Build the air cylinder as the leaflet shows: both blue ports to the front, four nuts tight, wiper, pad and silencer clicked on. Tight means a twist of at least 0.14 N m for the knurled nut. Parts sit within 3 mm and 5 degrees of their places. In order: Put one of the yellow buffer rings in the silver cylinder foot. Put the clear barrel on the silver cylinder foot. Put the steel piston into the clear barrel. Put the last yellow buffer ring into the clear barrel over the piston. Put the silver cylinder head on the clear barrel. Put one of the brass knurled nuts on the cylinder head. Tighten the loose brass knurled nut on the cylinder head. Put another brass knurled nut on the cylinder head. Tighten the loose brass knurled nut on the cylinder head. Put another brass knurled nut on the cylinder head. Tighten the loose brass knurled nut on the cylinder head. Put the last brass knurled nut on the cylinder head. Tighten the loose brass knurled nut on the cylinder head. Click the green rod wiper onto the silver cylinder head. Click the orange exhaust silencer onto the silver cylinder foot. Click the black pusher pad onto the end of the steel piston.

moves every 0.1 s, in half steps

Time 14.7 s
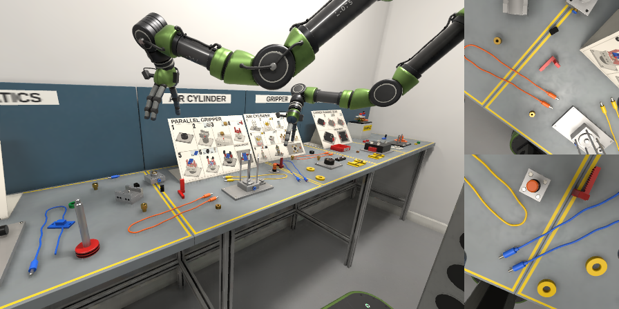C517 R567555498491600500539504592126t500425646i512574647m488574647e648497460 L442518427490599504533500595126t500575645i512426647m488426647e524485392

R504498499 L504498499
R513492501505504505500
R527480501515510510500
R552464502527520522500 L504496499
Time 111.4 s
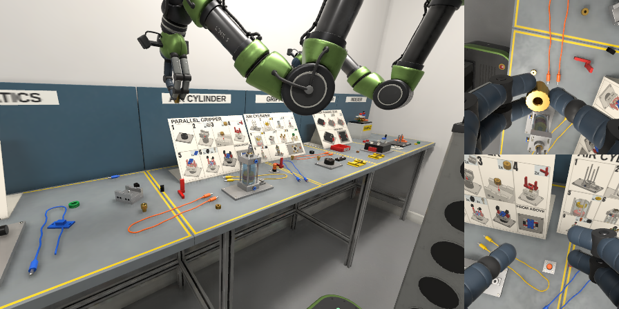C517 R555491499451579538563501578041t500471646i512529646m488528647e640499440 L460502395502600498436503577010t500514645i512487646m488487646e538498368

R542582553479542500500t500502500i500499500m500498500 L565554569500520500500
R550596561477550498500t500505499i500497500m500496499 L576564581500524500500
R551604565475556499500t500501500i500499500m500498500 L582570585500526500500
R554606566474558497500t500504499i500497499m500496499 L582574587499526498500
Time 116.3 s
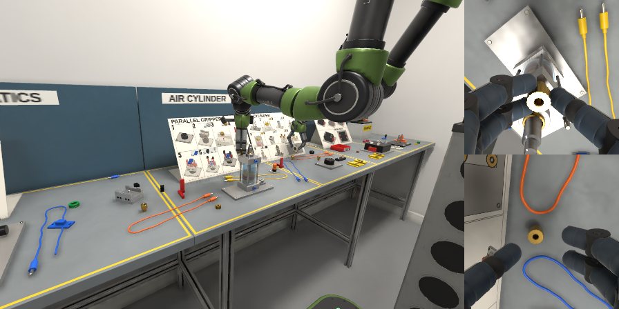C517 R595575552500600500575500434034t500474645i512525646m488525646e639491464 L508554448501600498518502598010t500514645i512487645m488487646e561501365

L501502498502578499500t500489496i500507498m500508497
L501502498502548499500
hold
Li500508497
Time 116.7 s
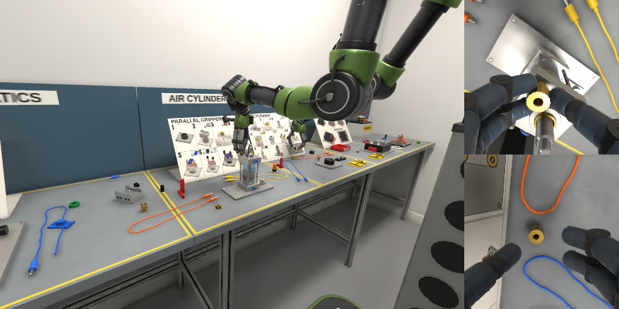C517 R595575552500600500575500434034t500474645i512525646m488525646e639491464 L508554448500600499544501590009t500514645i512487646m488487646e558501368

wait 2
L499500498t500492497i500506498m500506498
Lt500497499i500502499m500502499
Lt500501500i500499500m500499500
L494502493t500502500i500498500m500498500
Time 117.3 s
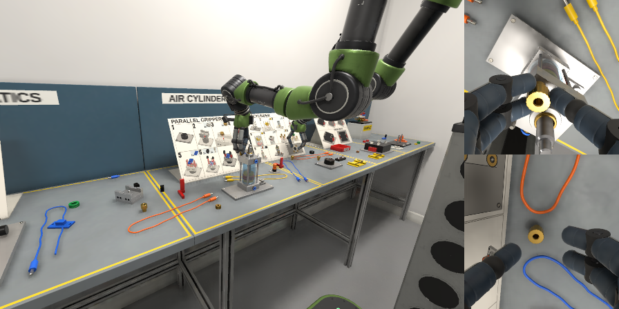C517 R595575552500600500575500434034t500474645i512525646m488525646e639491464 L508554448501600499545501589011t500515645i512486646m488486646e557501369

L463502473502500501500t500503500i500497500m500497500
L437500453t500504500i500496500m500496500
L447498450t500511499i500488500m500488500
L477498463t500508498
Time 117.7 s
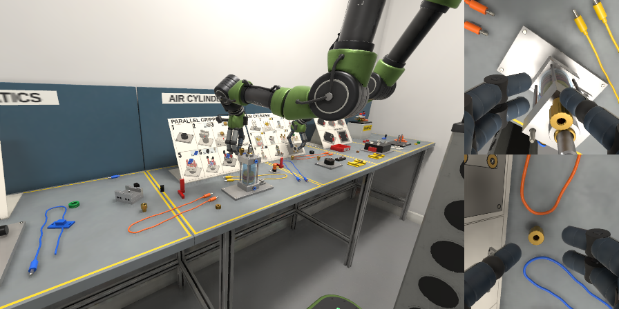C517 R595575552500600500575500434034t500474645i512525646m488525646e639491464 L501554444500600500545500589026t500524646i512481646m488481646e556501369

L506498486t500509499i500491501m500491501
L518498505501500502500t500503500
L525500514
L530500510
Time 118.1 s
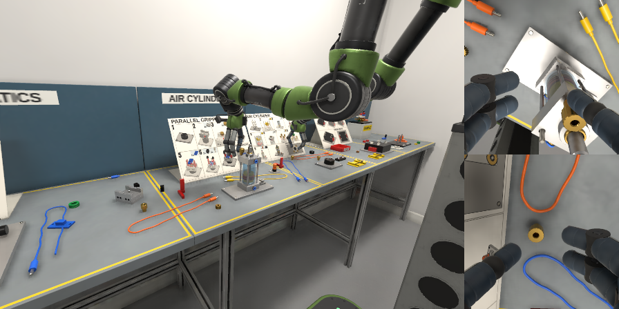C517 R595575552500600500575500434034t500474645i512525646m488525646e639491464 L502554443499600501544500590040t500530645i512473647m488473647e557501368

L535500501t500500501
L533500493t500498500
L532500495t500496500
L522500504t500495500
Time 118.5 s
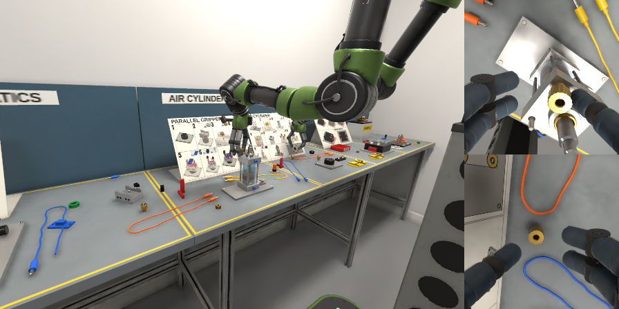C517 R595575552500600500575500434034t500474645i512525646m488525646e639491464 L507554444499600500545500590042t500532646i512473647m488472647e560501366

L494500516t500495500
L462500521
L446500500t500500499
L445498474
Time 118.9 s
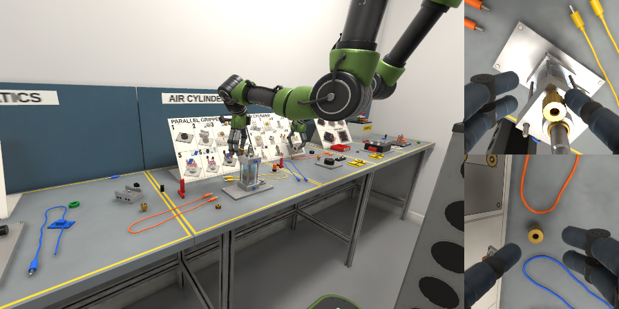C517 R595575552500600500575500434034t500474645i512525646m488525646e639491464 L504554446500600500545500589038t500528646i512473647m488472647e557501369

L471498464t500501500
L498496471
L516498491
R501498498 L523498508
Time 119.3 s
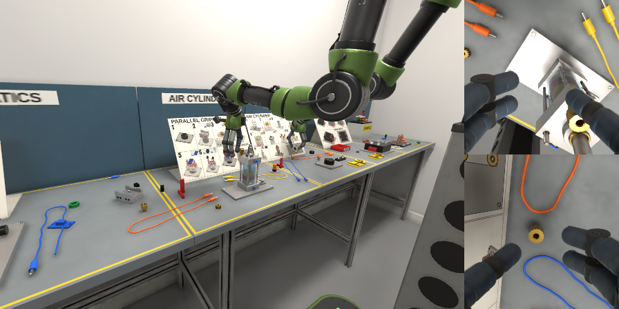C517 R595575552500600500575500434034t500474645i512525646m488525646e639491464 L501554442500600501545500590039t500529646i512473647m488472647e557501368

L527500513
L534500509
L537500500
L539500491t500502500
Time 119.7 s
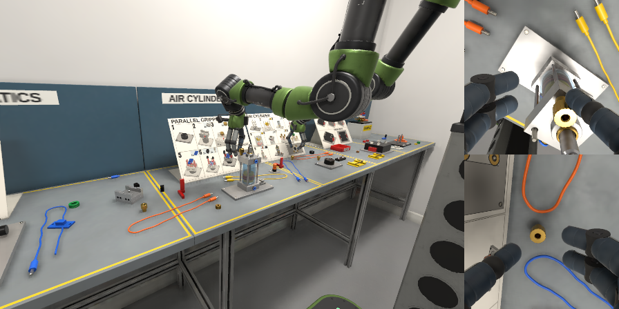C517 R594575552500600500575500434034t500474645i512525646m488525646e639491464 L503554445499600501544500590041t500531646i512473647m488472647e558501367

L540500493
L530500502t500496499
L498500515t500495499
L462500521
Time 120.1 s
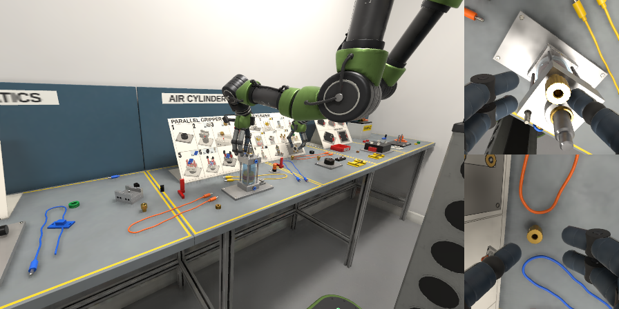C517 R595575552500600500575500434034t500474645i512525646m488525646e639491464 L508554444499600500545500590040t500530645i512473647m488472647e560501366

L442500501t500499500
L443500474
L471498464
L500498471
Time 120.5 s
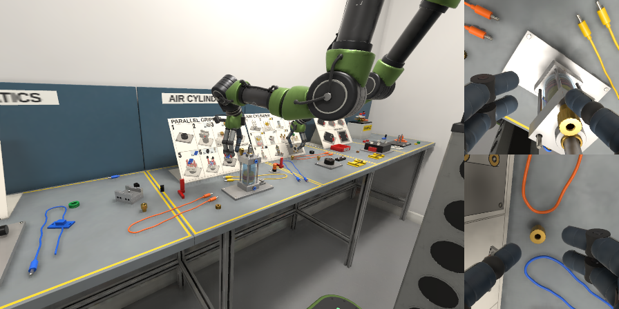C517 R595575552500600500575500434034t500474645i512525646m488525646e638491464 L500554444500600500545500589039t500529645i512473647m488472647e556501369

L518498491
L523498508
L527500513t500501500
L532500510
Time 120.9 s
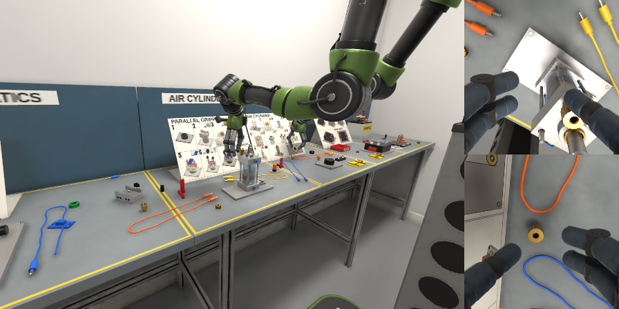C517 R595575552500600500575500434034t500474645i512525646m488525646e639491464 L502554443499600501544500590037t500527645i512473647m488472647e557501368

L535500501
L539500491
L538500494t500499500
L530500502t500496500
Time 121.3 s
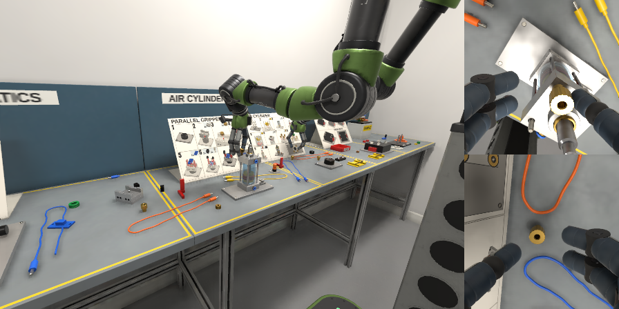C517 R595575552500600500575500434034t500474645i512525646m488525646e639491464 L507554444499600500544500590043t500533646i512473647m488472647e560501366

L498500515t500495500
L462500521
L442500501t500499500
L443500474
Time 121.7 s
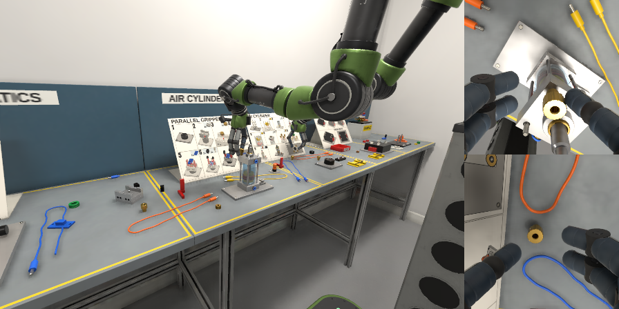C517 R595575552500600500575500434034t500474645i512525646m488525646e639491464 L504554446500600500545500589039t500529646i512473647m488472647e557501369

L471500464
L500498471
L518498491
L523498508
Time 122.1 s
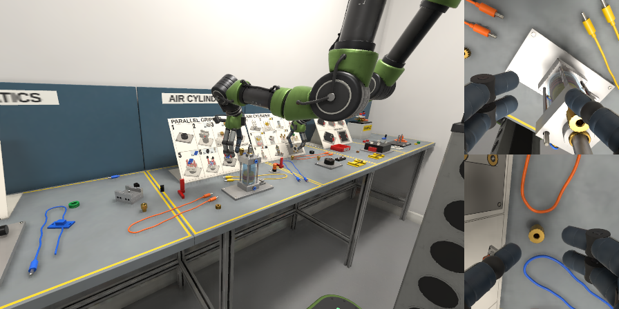C517 R595575552500600500575500434034t500474645i512525646m488525646e639491464 L501554442500600501545500590039t500529646i512473647m488472647e557501368

L527500513
L532500510t500502500
L537500500t500504500
L542500493
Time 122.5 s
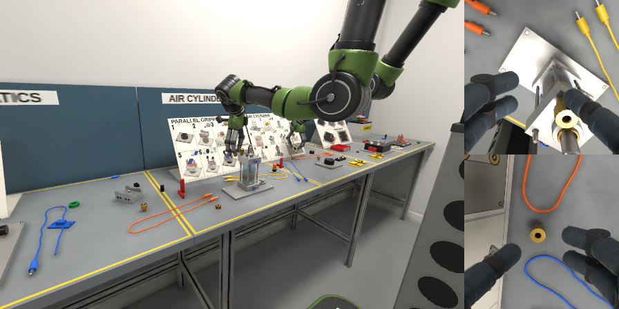C517 R594575552500600500575500434034t500474645i512525646m488525646e639491464 L503554445499600501544500590040t500530646i512473647m488472647e558501367

L542500495t500501500
L532498502
L498500515t500496499
L462500521
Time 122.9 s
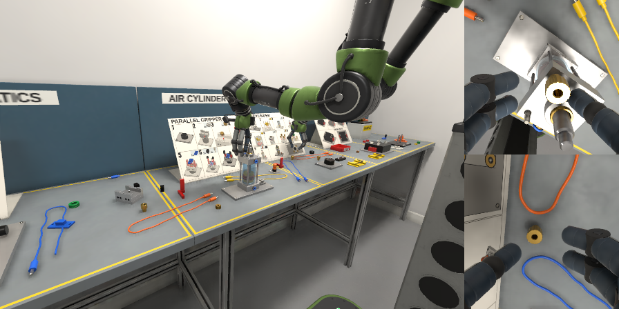C517 R596575552500600500575500434034t500474645i512525646m488525646e639491464 L508554444499600500545500590041t500531646i512473647m488472647e560501366

L442500501t500498500
L443500474
L471498464
L500496471
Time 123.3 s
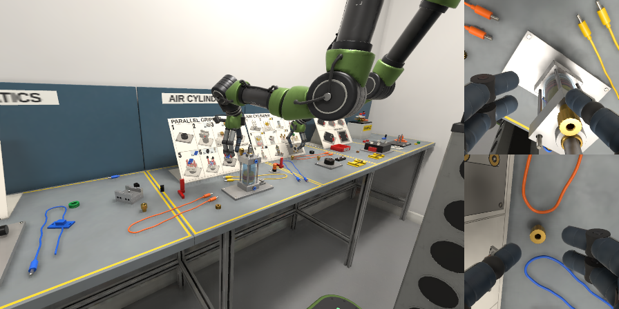C517 R595575552500600500575500434034t500474645i512525646m488525646e638491464 L500554444500600500545500589039t500529645i512473647m488472647e556501369

L518496491
L523498508
L527500513
L532500510t500502500
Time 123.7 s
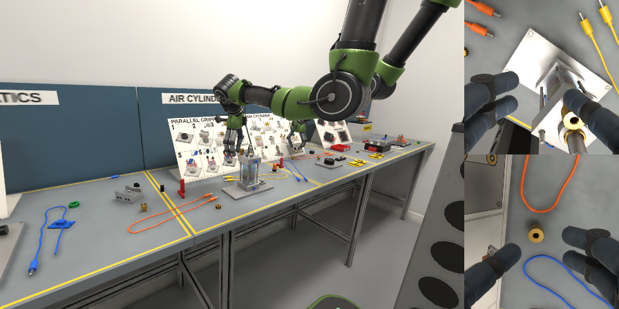C517 R595575552500600500575500434034t500474645i512525646m488525646e639491464 L501554443499600500544500590037t500527645i512473647m488472647e557501368

L537500500
L542500493t500503500
L542500493t500501500
L532500502t500497500
